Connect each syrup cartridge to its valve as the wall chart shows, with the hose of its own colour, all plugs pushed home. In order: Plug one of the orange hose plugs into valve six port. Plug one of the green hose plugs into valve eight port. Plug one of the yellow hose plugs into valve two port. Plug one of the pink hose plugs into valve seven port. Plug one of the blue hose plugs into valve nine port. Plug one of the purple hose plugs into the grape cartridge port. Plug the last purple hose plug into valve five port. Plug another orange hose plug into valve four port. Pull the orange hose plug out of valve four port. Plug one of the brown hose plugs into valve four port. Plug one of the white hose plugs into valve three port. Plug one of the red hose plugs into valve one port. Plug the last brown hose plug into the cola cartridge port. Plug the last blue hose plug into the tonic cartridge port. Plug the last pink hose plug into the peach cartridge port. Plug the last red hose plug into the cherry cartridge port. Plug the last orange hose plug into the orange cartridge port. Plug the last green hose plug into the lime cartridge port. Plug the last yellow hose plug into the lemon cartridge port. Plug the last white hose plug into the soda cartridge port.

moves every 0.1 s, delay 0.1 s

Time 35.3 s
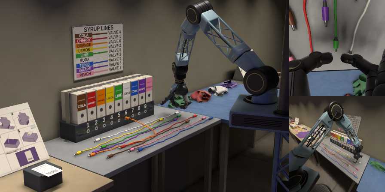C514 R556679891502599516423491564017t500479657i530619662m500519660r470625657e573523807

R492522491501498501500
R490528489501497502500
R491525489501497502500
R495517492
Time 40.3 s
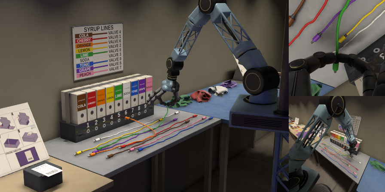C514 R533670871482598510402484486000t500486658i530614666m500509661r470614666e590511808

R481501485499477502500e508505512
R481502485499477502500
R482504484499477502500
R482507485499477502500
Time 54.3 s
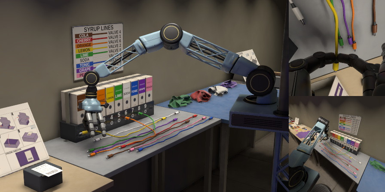C514 R429671748495598481545485412000t500486658i530611668m500510661r470611668e533553775

R517496523498522499500r500503498
R517498523499522499500
R518500523499522499500i500501499
R518499522499521499500r500501499
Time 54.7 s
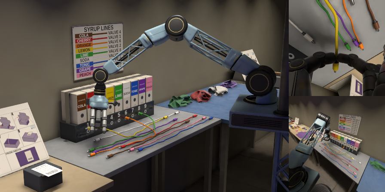C514 R436670758490598482514484402000t500486658i530614666m500510661r470614666e540543780

R518500523499521499500
R518500522499521500500
R518500522499521500500
R518501523499522500500
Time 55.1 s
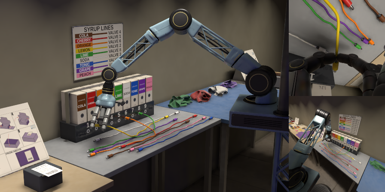C514 R444670767485598484482482403000t500486658i530615665m500510661r470614665e546534781

R517505522499522500500
R516510522499521500500
R515521522499521500500
R511530522499519500500
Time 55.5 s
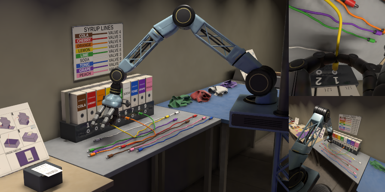C514 R451673777480597488453480414000t500486658i530615665m500510661r470614665e550529781

R501530519500513500500
R494523515500507500500
R494511508
R498503504
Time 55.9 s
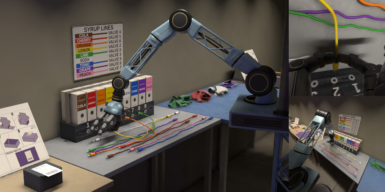C514 R451684784478597491438479424000t500486658i530615665m500510661r470614665e547534782

Ri500499501r500499501
Ri500497502r500497502
R499500501i500495503r500496503
R492499506i500495503r500496503
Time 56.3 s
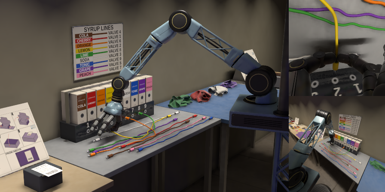C514 R450684785478597491439479424000t500486658i530613666m500510661r470613666e546535783

R485498512501499501500r500497502
R481498515r500497502
R482498514501499500500i500499501
R489499509i500499501
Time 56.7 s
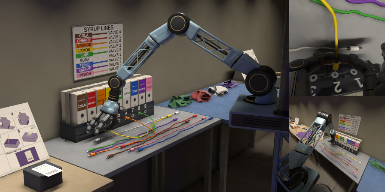C514 R444684790477597491440479423000t500486658i530609668m500510661r470609669e545538784

R496500503
hold
hold
R498501501
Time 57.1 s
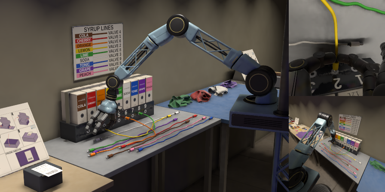C514 R442683791478597492440480423000t500486658i530608669m500510661r470608669e544540785

R496503502
R496504503
R496504503
R496501503501499502500
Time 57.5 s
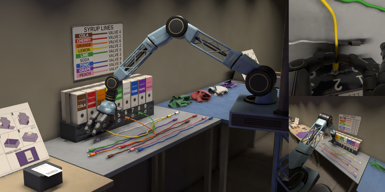C514 R441685792478597492440480423000t500486658i530608669m500510661r470608669e543542785

R497500502501498503500
R498499502501498503500
Ri500501499r500501499
Ri500502499r500502498
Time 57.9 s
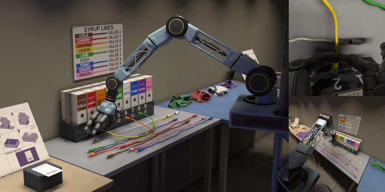C514 R440685793475596493442479421000t500486658i530608669m500510661r470608669e543542786

Ri500503498r500503498
R499500501i500503498r500504498
R498500502i500504498r500504497
R496499503i500504497r500504497
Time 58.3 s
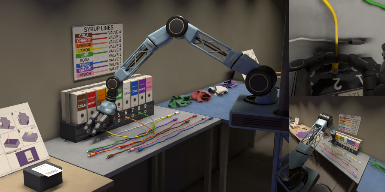C514 R440685793475596493443479421000t500486658i530612667m500510661r470612667e543542786

R494498505i500503498
R492498506i500504496r500503498
R493499505i500507494
R493499505
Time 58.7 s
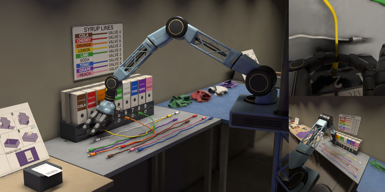C514 R438685794475596493443479421001t500486658i530613667m500510661r470616664e543543786

R493499506t500504497i500506495m500493496
R492498506500500500500t500505497m500492496r500499501
R491497507
R491497507t500506496i500504497m500491495r500498502
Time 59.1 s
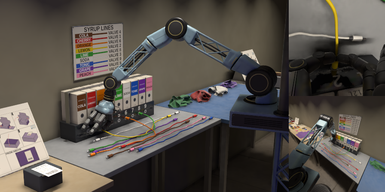C514 R437685795475597492442479421001t500485659i530615665m500509660r470616664e542545787

R493497506
R491497507t500507496i500503498m500489494
Rr500501499
R490497507t500508495i500499500m500488493
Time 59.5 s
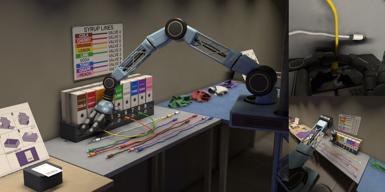C514 R437685795476597492442479421001t500485658i530618663m500509660r470615666e542546787

hold
Rt500509495i500497502m500486492r500498501
Ri500493505r500496503
R499500501500500500500i500495504m500487492r500498502
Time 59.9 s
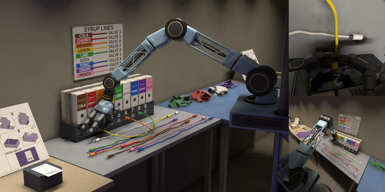C514 R437685795476597492442479421001t500485658i530615664m500509660r470614665e542546787

R499498501500500501500t500503497i500502499m500495496r500504497
R499497501t500497499i500511492m500505499r500509492
R498497502501499501500t500494500i500512491m500509500r500506495
Rt500494500i500508493m500510501
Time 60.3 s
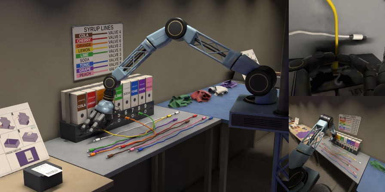C514 R437685795475597492442479421004t500484658i530619662m500511659r470616665e542545787

R498498501t500494500m500506501
R499498503i500503498r500505496
R502493501t500496500i500504497r500505496
R507482497i500502498r500505496
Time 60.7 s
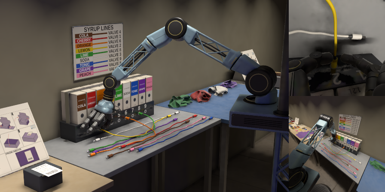C514 R436684795475597493442479421017t500479657i530623658m500519660r470620661e542544787

R519474490500501500500t500500501r500503497
R535474488500504500500t500502501
R548482496500508499500t500502500i500502498
R554492513500512499500r500501499
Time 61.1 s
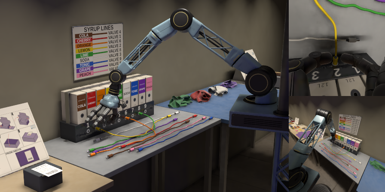C514 R447675791474596494439479423017t500478658i530622659m500519660r470624658e548533784

R556499527500515498500
R555502533501517498500
R554503533501517498500
R554503532501517498500
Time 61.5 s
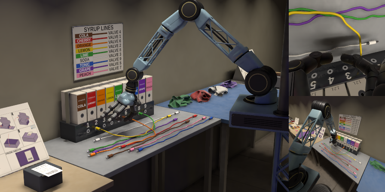C514 R470674802475597501424480439017t500479658i530622659m500519660r470624657e559520783

R554502534500517498500
R554502534500517498500
R554503534500517497500
R553502532501517497500
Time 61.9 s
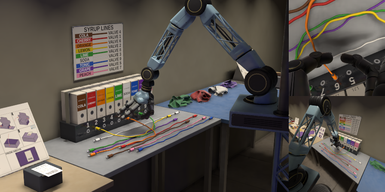C514 R493675817477597507410482460017t500479658i530622659m500519660r470624657e568513785

R554502533501517498500
R554502533501516498500
R554503534500517498500
R553502533500517498500
